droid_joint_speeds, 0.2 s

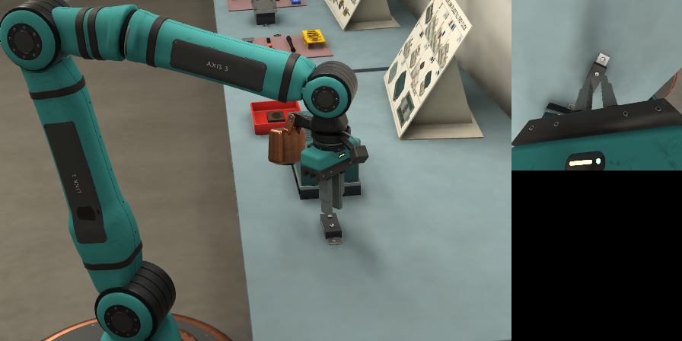R joints 41 -16 120 0 76 -149, 384 -276 62, 0 0 -100, -95 -31 0, 17. Base. Camera -269 -1447 782, 36 83 -43, 91 -42 -5

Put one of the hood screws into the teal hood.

[0.01, 0.00, 0.01, 0.01, -0.02, -0.02, 0.85, 0.000, 0.000, 0.00]
